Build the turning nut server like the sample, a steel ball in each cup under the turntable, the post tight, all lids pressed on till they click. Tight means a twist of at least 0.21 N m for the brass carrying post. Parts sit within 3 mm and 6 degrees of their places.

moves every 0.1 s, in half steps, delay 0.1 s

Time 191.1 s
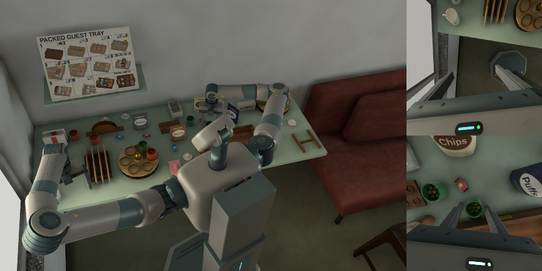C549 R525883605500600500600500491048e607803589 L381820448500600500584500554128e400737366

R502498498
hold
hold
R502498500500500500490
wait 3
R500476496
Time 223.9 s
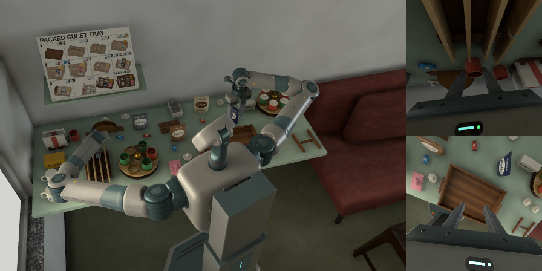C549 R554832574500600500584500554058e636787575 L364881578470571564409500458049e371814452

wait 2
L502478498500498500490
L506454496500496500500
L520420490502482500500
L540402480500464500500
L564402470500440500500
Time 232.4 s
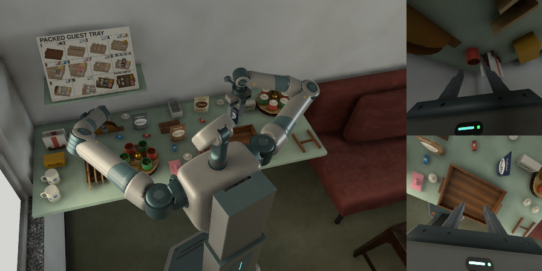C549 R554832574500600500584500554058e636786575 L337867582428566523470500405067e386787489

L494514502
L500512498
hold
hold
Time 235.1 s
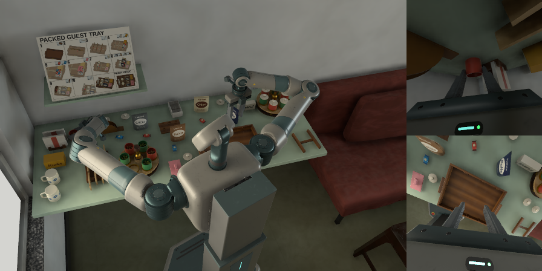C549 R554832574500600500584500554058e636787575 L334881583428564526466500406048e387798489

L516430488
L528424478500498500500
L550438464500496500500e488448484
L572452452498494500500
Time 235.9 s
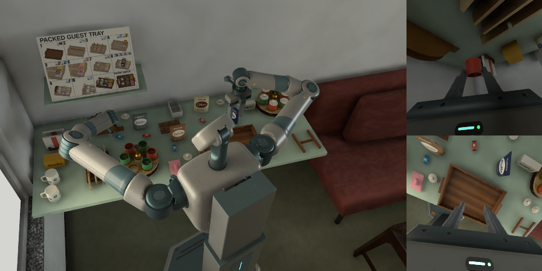C549 R554832574500600500584500554058e636787575 L351862571427564523470500405048e382783482

L610444425500490500500e504452494
L614458423498488500500
L618472421498488500500
L622482419498488500500
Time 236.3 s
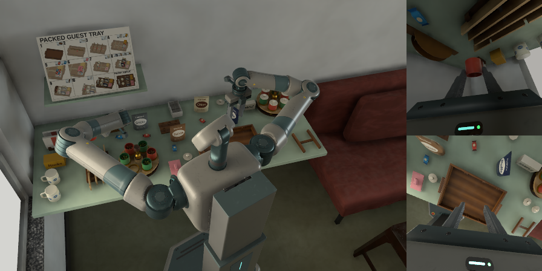C549 R554832574500600500584500554058e636787575 L370852559426564520475501403048e381774478

L622486419498488500500
L622490419498488500500
L622492419498488500500e538480550
L622496419500488500500e558454564
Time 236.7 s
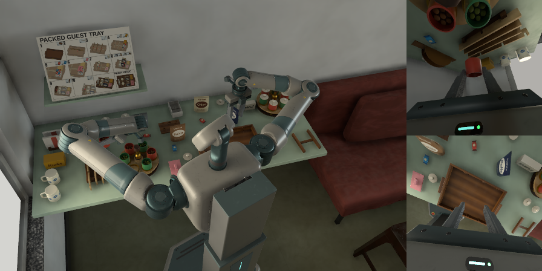C549 R554832574500600500584500554058e636787575 L390850546425564515481501402048e383772482

L622498421500490500500e580424576
L622504419498488500500e588436582
L618518421498488500500e592456585
L608536425498488500500e594488587
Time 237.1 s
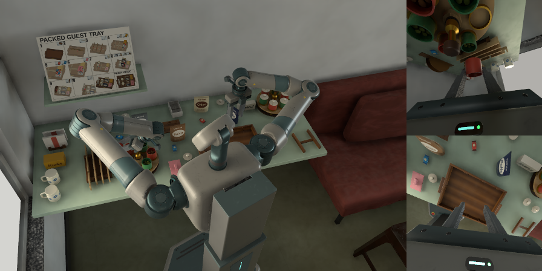C549 R555832574500600500584500554058e636787575 L413851531424564510487501401048e398761496

L582552442e570518574
L554562460498494498500e548542556
L528554476498496498500
L510540488
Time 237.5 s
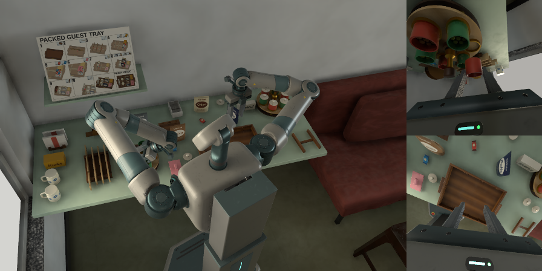C549 R554832574500600500584500554058e636786575 L423859524424564507491500400048e408763505

L502526494
L502522496
L502518498
L500516498
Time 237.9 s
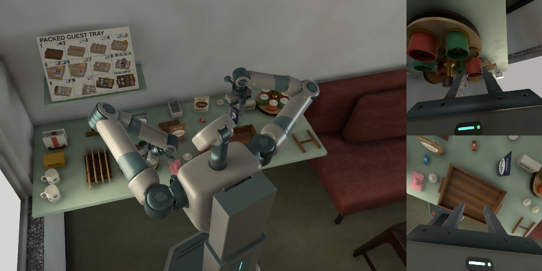C549 R554832574500600500584500554058e636786575 L424864523424564506492500400048e409768508

L500512498
L500508498
L500504498
hold
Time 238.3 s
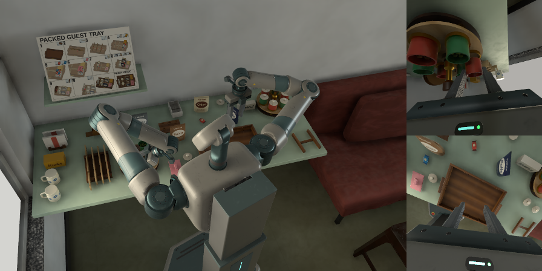C549 R554832574500600500584500554058e636786575 L424866523424564506491500400048e409771508

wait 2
L500500498
L500504498
L502510500
L502512500
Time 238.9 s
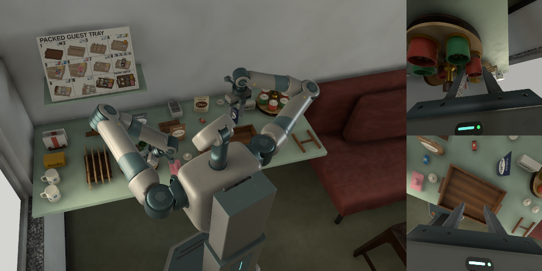C549 R554832574500600500584500554058e636786575 L424867523424564506491500400048e409771509

L502514498
L500512498
L500514496
L500512498
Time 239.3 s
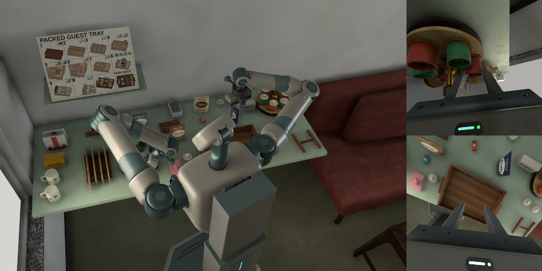C549 R554832574500600500584500554058e636786575 L424870524424564506491500400048e410774510

L500514498
L500512498
L500510498
hold
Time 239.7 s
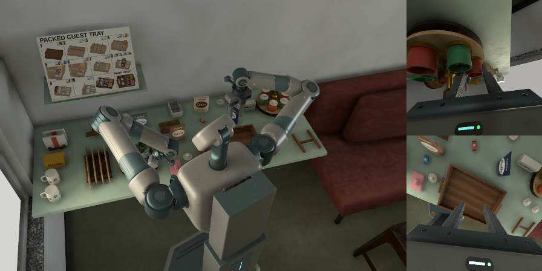C549 R554832574500600500584500554058e636786575 L424871524423564507491500400048e410775510

L498498498
L498498496
hold
hold
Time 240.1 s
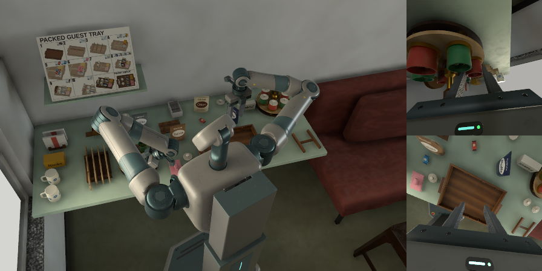C549 R554832574500600500584500554058e636787575 L424871524424564507491500400048e410775510

hold
hold
L500500498500500500514
L500500498500500500510
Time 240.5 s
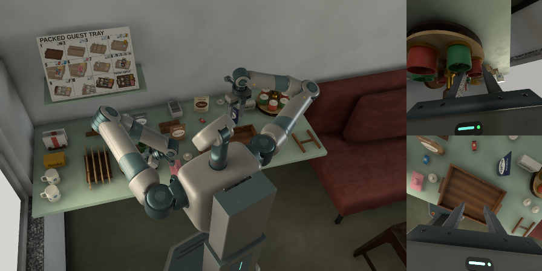C549 R554832574500600500584500554058e636786575 L424871524424564507491500400048e410775510

hold
hold
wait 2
L498478498
L498458496
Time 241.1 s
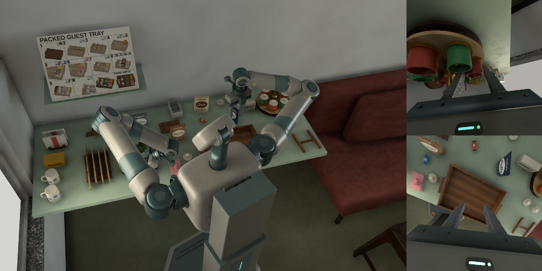C549 R554832574500600500584500554058e636786575 L424872524424564506491500400058e410775510

L490436496502502500500
L478428496502506500500
L454426500500516500500
L432430506500526500500
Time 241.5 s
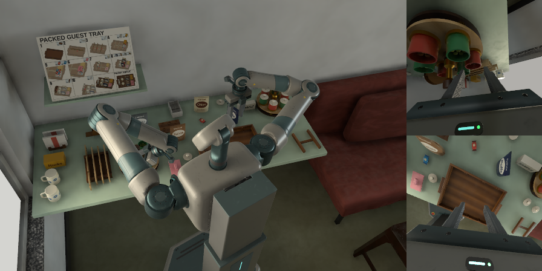C549 R554832574500600500584500554058e636786575 L423863524424564508490500400058e408768507

L418440520500536500500
L414452534500542502500
L422466554500546502500
L432478568500546500500e427500404
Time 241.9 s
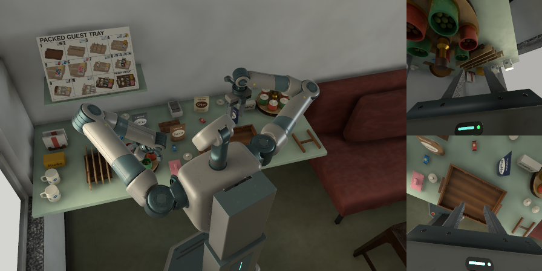C549 R554832574500600500584500554058e636786575 L411853527427565521472500404058e397756492

L440488578500546500500e419534404
L444494582502546500476e413560400
L442496584502548500500e421568400
L444496584502548500500e433560406
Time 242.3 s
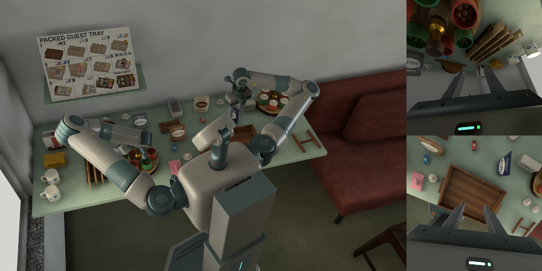C549 R554832574500600500584500554058e636787575 L400850540435565539448499414049e385758477

L446494586502548500500e444560412
L448496590502548500500e458548426
L453504598504548500500e472538450
L459510610504548500500
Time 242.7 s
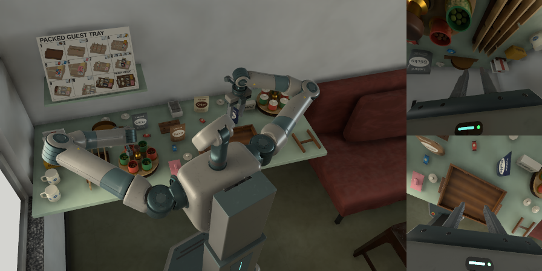C549 R554832574500600500584500554058e636786575 L391850554448565555427499432034e374767462

L465518620504548502500
L471524628506546502500
L471526630512538504500
L471524628518530506500
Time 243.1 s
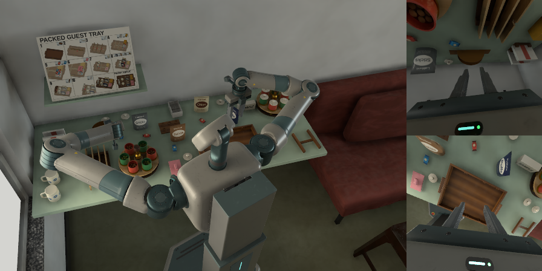C549 R554832574500600500584500554058e636786575 L385852574464564568411499454034e373771461

L469522618526520510500
L469520606532510512500
L469520592532504510500
L470520582526500508500
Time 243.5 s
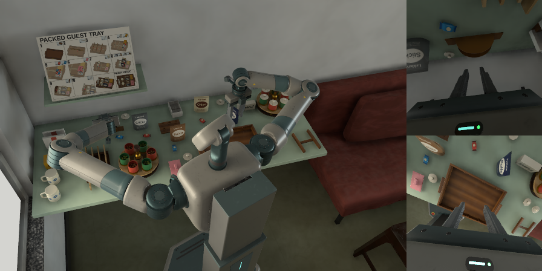C549 R554832574500600500584500554058e636786575 L379856595471553580406499466034e375782468

L474526572510500502500
L480538564494500496500
L484550554480500490500
L486554546470498488500
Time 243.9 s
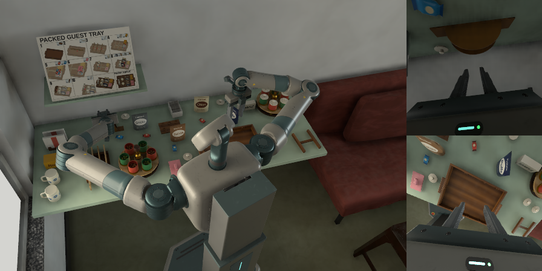C549 R554832574500600500584500554058e636786575 L374861608470546584406499467034e378792476

L488550534468498488500e567454594
L490542526470498490500e568460588
L492536518474500490500e566470580
L494530516480500492500e560482568
